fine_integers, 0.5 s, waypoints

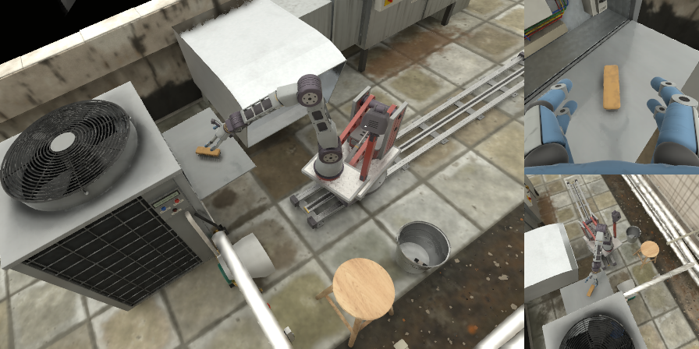R 670 -505 813, 34 -66 -67, -88 -47 1, 113, tips 19 -64 147, 18 65 147, -18 64 147, -18 -64 147. Base. Camera 1162 576 2033, -33 -47 -82, -68 72 -14
67013,-50509,81277,21790,-12969,9564,11292,1893,-6435,14697,1842,6457,14719,-1842,6437,14672,-1842,-6423,14698,0,0,0

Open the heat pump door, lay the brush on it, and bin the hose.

66842,-50039,82079,21899,-13058,9500,12610,1793,-7435,14697,1842,7357,14719,-1842,7437,14672,-1842,-7423,14698,62,-8,-2
